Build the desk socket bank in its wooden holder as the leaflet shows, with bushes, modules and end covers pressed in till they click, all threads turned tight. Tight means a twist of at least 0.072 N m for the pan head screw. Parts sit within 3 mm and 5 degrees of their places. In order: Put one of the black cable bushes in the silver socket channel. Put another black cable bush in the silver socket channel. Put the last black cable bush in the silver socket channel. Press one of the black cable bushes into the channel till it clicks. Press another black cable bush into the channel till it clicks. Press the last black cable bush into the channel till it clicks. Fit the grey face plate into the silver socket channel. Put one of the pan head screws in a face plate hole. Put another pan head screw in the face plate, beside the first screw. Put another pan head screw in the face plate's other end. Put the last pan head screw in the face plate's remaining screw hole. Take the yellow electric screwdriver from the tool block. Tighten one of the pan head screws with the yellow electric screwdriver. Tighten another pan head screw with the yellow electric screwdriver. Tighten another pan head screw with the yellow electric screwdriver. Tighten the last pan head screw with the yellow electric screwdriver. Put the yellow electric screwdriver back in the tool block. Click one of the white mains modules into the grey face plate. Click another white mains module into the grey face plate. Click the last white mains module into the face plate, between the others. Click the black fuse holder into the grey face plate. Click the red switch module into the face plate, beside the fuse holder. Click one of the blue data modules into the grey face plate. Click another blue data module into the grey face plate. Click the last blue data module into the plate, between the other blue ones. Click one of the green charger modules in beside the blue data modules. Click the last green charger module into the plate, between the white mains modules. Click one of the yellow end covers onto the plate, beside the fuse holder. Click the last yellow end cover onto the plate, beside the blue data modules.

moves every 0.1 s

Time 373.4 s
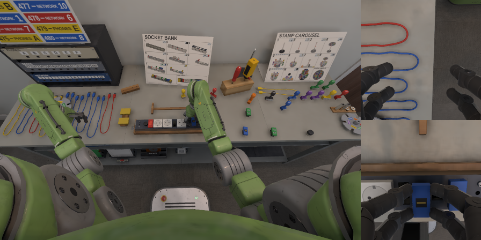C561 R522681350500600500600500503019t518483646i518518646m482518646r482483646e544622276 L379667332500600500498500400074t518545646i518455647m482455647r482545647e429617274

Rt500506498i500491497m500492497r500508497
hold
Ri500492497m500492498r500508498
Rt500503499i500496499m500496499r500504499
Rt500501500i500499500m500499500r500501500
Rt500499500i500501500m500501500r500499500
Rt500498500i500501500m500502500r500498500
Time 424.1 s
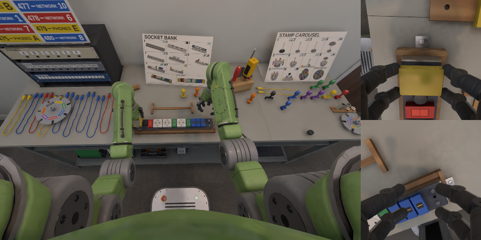C561 R540667360500600500593500463039t518472647i518527646m482527646r482473646e548618284 L446681348500600500498500600053t519534646i518466646m482466646r482534646e451633272

L500502499
L500505499
L500508499
L500510499500500501500
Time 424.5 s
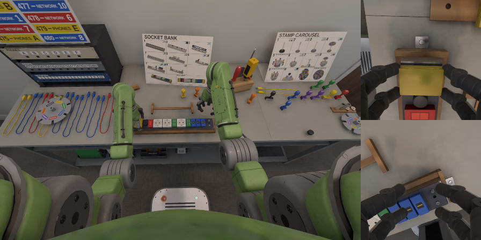C561 R540667360500600500593500463039t518472647i518527646m482527646r482473646e548618284 L446683348501600500498500600053t519534646i518466646m482466646r482534646e451634272

L500510499
hold
L500507498
hold
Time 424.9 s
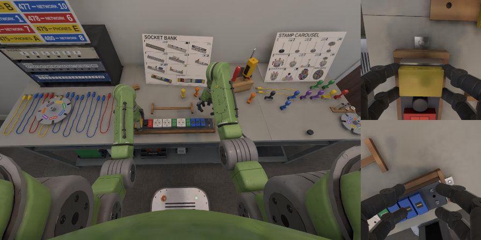C561 R540667361500600501593500463039t518472647i518527646m482527646r482473646e548618285 L446684349499600501498499600053t518534646i518466646m482466646r482534646e451634273

hold
L500501498t500490498i500516497m500516497r500484497
L500497498t500497499i500506499m500506499r500495499
Lt500501500i500499500m500499500r500501500
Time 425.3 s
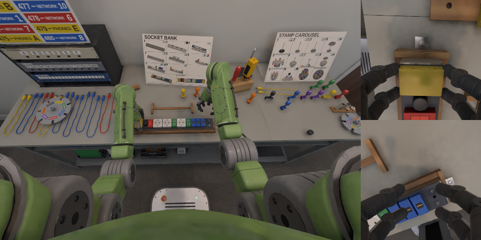C561 R540667361500600500593500463039t518472647i518527646m482527646r482473646e548618285 L446684348499600500498500600054t518535646i518466646m482466646r482535646e452634272

L499496499t500501500
L498482500500499500500t500501500i500498500m500498500r500501500
L496468502500495500500t500502500i500498500m500498500r500502500
L490466509500484500500t500505500i500494500m500495500r500505500
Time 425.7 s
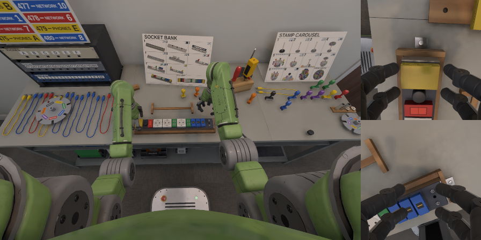C561 R540667360500600500593500463039t518472647i518527646m482527646r482473646e548618284 L445677349500600500495500600058t518537646i518463646m482463646r482537646e451632273

L483474516500472500500t500508500i500492500m500492500r500508500
L477483523500465500500
L473491526500463500500
L472497526500463500500
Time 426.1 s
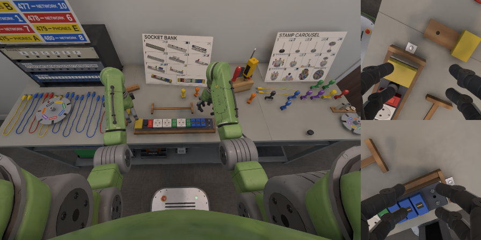C561 R540667360500600500593500463039t518472647i518527646m482527646r482473646e548618284 L436670357500600500451500587073t518545646i518456646m482456646r482544646e448624283

Re500499501 L472500525501464500500e486489527
L473504525501464500500
L474509523501464501500
L479519519501464501500
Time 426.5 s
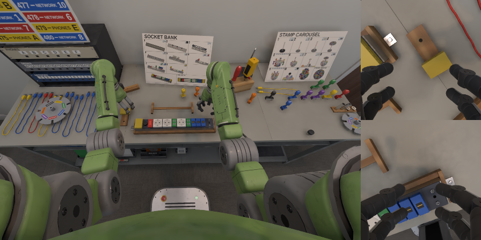C561 R540667360500600500593500463039t518472647i518527646m482527646r482473646e548617284 L425671368500600499414501551073t518545646i518456646m482456646r482544646e442618294

L484528515501464501500
L489532510501466501500
L493530506501471501500
L497519502501482501500
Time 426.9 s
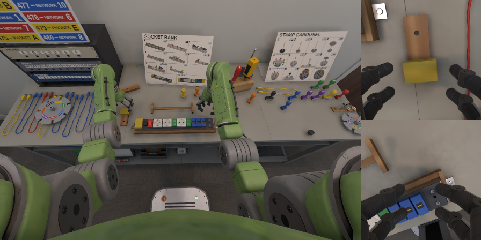C561 R540667360500600500593500463039t518472647i518527646m482527646r482473646e548617284 L419683373500600499400500505073t518545646i518456646m482456646r482544646e439617299

L500507500
L501500499502499500500
hold
hold
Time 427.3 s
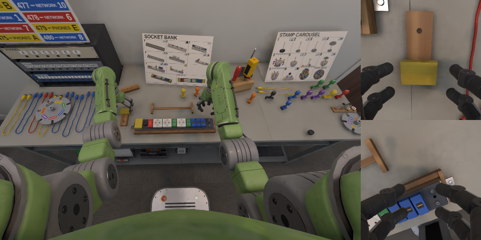C561 R540667360500600500593500463039t518472647i518527646m482527646r482473646e548617284 L419685374500600500400500499073t518545646i518456646m482456646r482544646e439617299

L502507499500500500500
L503514500500499500500
L503516499
L501512500
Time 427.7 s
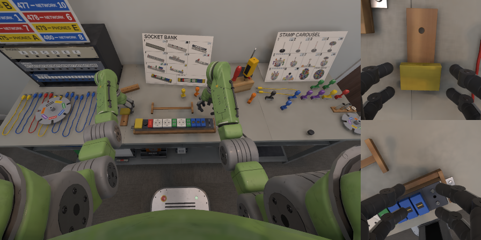C561 R540667360500600500593500463039t518472647i518527646m482527646r482473646e548617284 L420690374500600500400500498073t518545646i518456646m482456646r482544646e439618299

L501507498
hold
L501499499
hold
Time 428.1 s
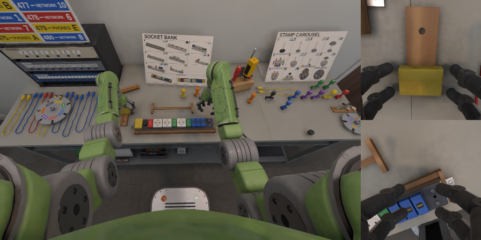C561 R540667360500600500593500463039t518472647i518527646m482527646r482473646e548617284 L420692374500600500400500498073t518545646i518456646m482456646r482544646e439618299

R503499497500501500500 Lt500496500i500503500m500503500r500497500
R516497492500505500500 Lt500491500i500509500m500509500r500491500
R531495485500509500500 Lt500495500i500507500m500507500r500493500
R546494477500513500500 Lt500482497i500526495m500526495r500474495
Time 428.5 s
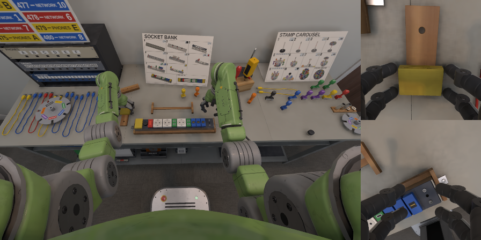C561 R546666357500600501590500457039t518472647i518527646m482527646r482473647e551617281 L420692374500600500400500498060t518538646i518462646m482462646r482538646e439618299

R554494473500515500500 Lt500497500i500503500m500503500r500497500
R558497472500516500500 Lt500492499i500512498m500512498r500487498
R558500472499516500500 Lt500476494i500533490m500533490r500466489
R557503473499516500500 Lt500463486i500550476m500551476r500449476
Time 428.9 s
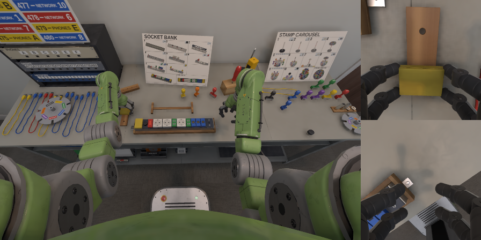C561 R569664347499600501579501438039t518472647i518527646m482527646r482473647e557619272 L420692374500600500400500498053t518535646i518466646m482466646r482534646e439618300

R554505474499516500500 Lt500466488i500547479m500547479r500452479
R546506477499514499500 Lt500472491i500540484m500540484r500459484
R536505482499510499500 L500496499t500477494i500534489m500534489r500466489
R520503489499506499500 L500480499t500481496i500529492m500529492r500471492
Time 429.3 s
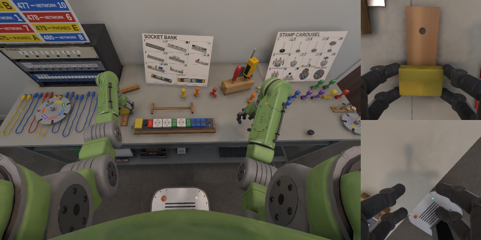C561 R588666338499600501565501424039t518472647i518527646m482527646r482473647e561620267 L420692374500600500400500498052t518534646i518467646m482466646r482534646e439618299

L502462499500499500500t500483496i500526493m500526493r500474493
L511449497500495500500t500485497i500524494m500524494r500476494
R500499499 L525447494499489500500i500523494m500523494r500477494
L544461491499483500500e519495491
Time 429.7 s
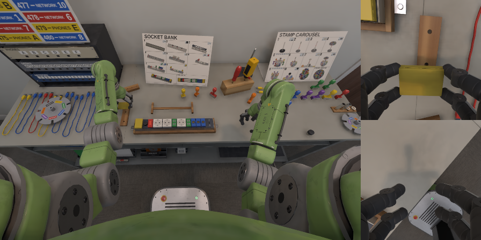C561 R590667337500600500564500423039t518472647i518527646m482527646r482473647e561620267 L425673373500600501400500490052t518535646i518467646m482466646r482534646e442615297

L559479488499479500500r500476494e525501489
L567490486499477500500
L569493486499476499500
R500500499 L569495485499476499500
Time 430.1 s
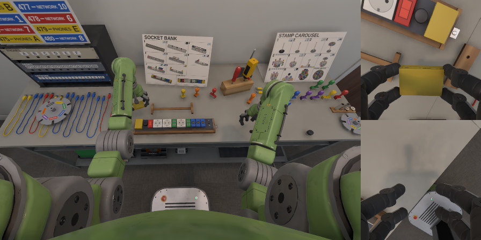C561 R590668337500600500564500423039t518472647i518527646m482527646r482473647e561620267 L450668368499600501408499460052t518535646i518467646m482466646r482534646e452617291

L569495486499476499500
L569497486500476499500
L569498485500476499500
L568500485499476499500
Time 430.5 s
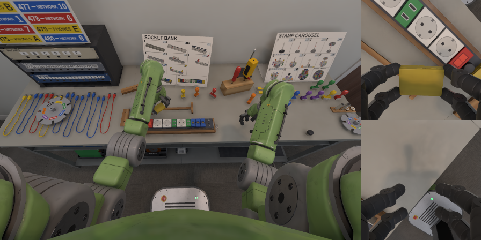C561 R590668337500600500564500423039t518472647i518527646m482527646r482473647e561620267 L478667363499600501427500431052t518535646i518467646m482466646r482534646e463615287

L568500486499476499500
L569502486500476499500e527493502
L568503486500476499500e529494502
L567504486500476499500e530492504
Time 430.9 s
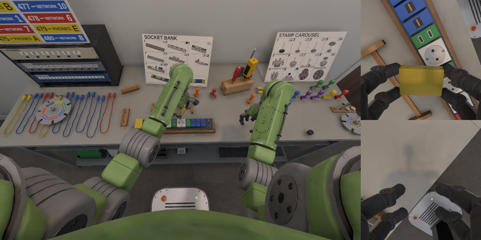C561 R590667337500600500564500423039t518472647i518527646m482527646r482473647e561620267 L506668357499600500455499411052t518535646i518467646m482466646r482534646e474611288

L567505486501476499500e532489505
L566509486501476499500e534488506
Re500500501 L562512486500477499500e534489507
L550517489500481499500
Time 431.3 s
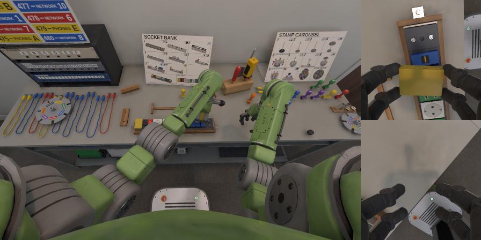C561 R589667337500600500564500423039t518472647i518527646m482527646r482473647e560620267 L534671352499600499488499401052t518535646i518467646m482466646r482534646e488606290

L535519492501485499500
L518513495
L505504497501497499500
L499500499
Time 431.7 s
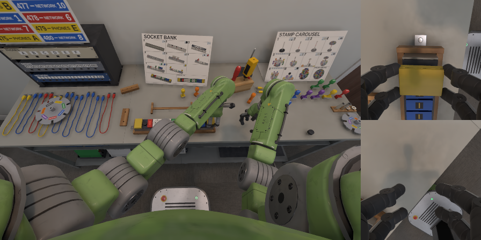C561 R589667337500600500564500423039t518472647i518527646m482527646r482473647e560620267 L543676350499600500502500400052t518535646i518467646m482466646r482534646e494604291

hold
hold
hold
L499499499500500499500
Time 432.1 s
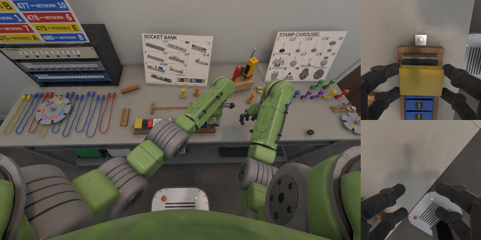C561 R589667337500600500564500423039t518472647i518527646m482527646r482473647e560620267 L544676350499600500502500400052t518535646i518467646m482466646r482534646e494604292

R498499499
hold
hold
hold
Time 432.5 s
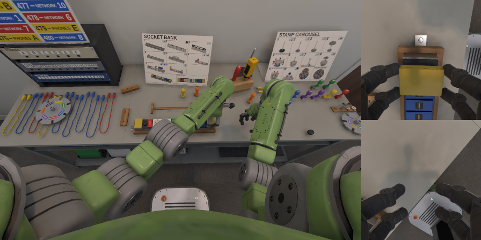C561 R589667337500600500564500423039t518472647i518527646m482527646r482473647e560620267 L544676350500600500502500400052t518535646i518467646m482466646r482534646e493605291

hold
L499508500500500499500
L498515501500499498500
L498512500
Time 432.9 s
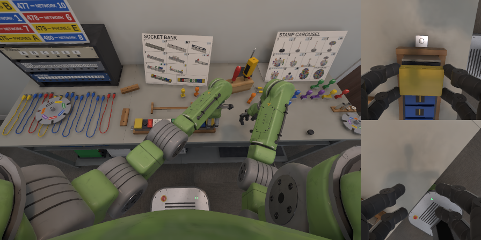C561 R589667337500600500564500423039t518472647i518527646m482527646r482473647e560620267 L543680350501600500503500400052t518535646i518467646m482466646r482534646e493606292

L499503500500500499500
hold
hold
hold
hold
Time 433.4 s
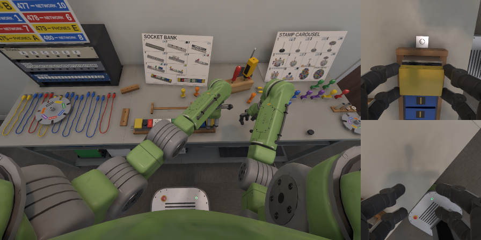C561 R589667337500600500564500423039t518472647i518527646m482527646r482473647e560620267 L543681350502600499503499400052t518535646i518467646m482466646r482534646e493606292

L498499498
hold
hold
hold
L499500499
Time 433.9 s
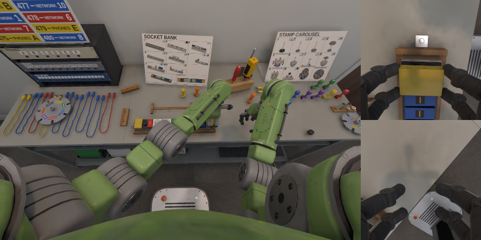C561 R589667337500600500564500423039t518472647i518527646m482527646r482473647e560620267 L543681350502600499503499400052t518535646i518467646m482466646r482534646e493606292

L499501499
L499504499
L499507499
L499510499
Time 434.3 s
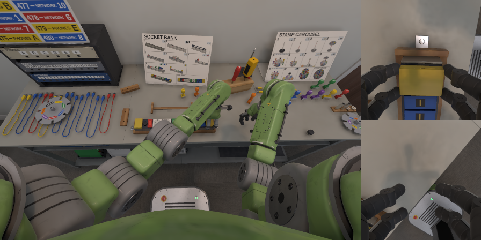C561 R589667337500600500564500423039t518472647i518527646m482527646r482473647e560620267 L543682350502600499503499400052t518535646i518467646m482466646r482534646e493607292

L499510499500500499500
L499507499
Lt500483496i500524494m500524494r500474493
hold
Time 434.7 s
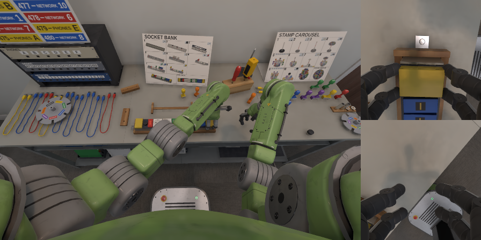C561 R589667337500600500564500423039t518472647i518527646m482527646r482473647e561620268 L544684351503600500503500400052t518535646i518467646m482467646r482535646e494607293

hold
L499501499t500491499i500513498m500513498r500486498
L499497499t500499500i500500501m500500501r500499500
Lt500501500i500499500m500499500r500501500
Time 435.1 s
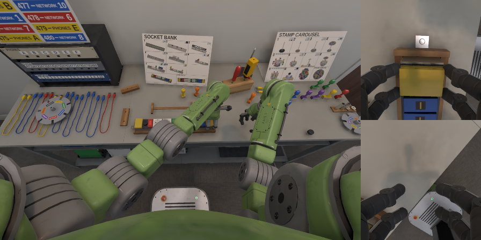C561 R589667337500600500564500423039t518472647i518527646m482527646r482473647e561620267 L543683351503600499503499400054t518536647i518466646m482466646r482535646e493607293

L500496499t500501500i500499500m500499500r500501500
L498482498t500501500i500498500m500498500r500501500
L495467497t500502500i500498500m500498500r500502500
L481458492t500506500i500493500m500493500r500506500
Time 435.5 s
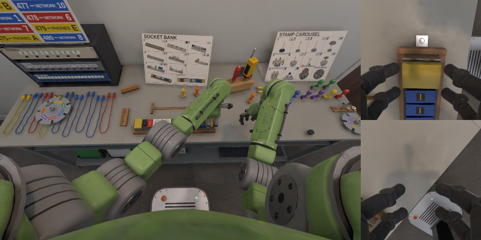C561 R589667337500600500564500423039t518472647i518527646m482527646r482473647e560620266 L542677350503600500503500400058t518538647i518464646m482464646r482537646e491606291

L467458487t500505500
L455464484i500495500e470503479
L450472483e470506479
Re500499501 L455479485e475502482
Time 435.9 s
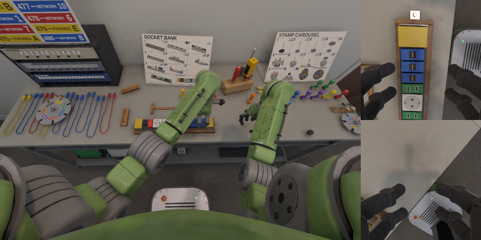C561 R589668337500600500564500423039t518472647i518527646m482527646r482473647e560620267 L527663345504600501503500400069t518543647i518458646m482458646r482543646e480608282

L466484488
L481491493
L492497497
hold
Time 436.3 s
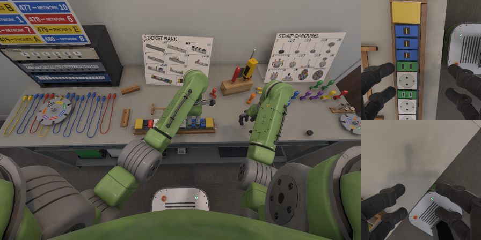C561 R589669337500600500564500423039t518472647i518527646m482527646r482473647e561621267 L518659342503600500503500400069t518543647i518458646m482457646r482543646e475609277

hold
hold
hold
hold
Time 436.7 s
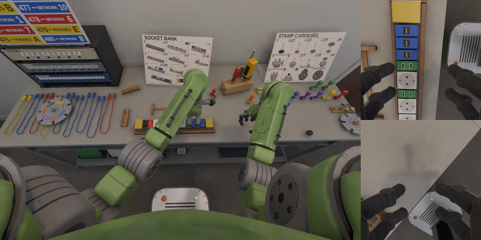C561 R589669337500600500564500423039t518472647i518527646m482527646r482473647e560621267 L518659342503600499503499400069t518543647i518458646m482457646r482543646e475608278

hold
hold
hold
hold
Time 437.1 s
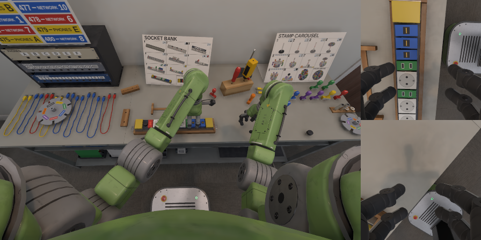C561 R589669337500600500564500423039t518472647i518527646m482527646r482473647e560621267 L518659342503600499503499400069t518543647i518458646m482457646r482543646e475608278

hold
hold
hold
hold
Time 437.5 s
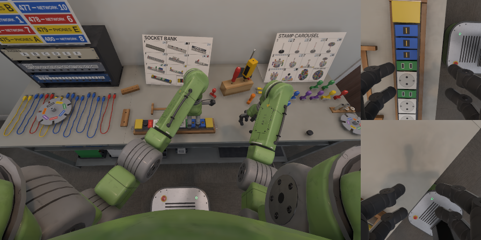C561 R589669337500600500564500423039t518472647i518527646m482527646r482473647e560621267 L518659342503600499503499400069t518543647i518458646m482457646r482543646e475608278

done
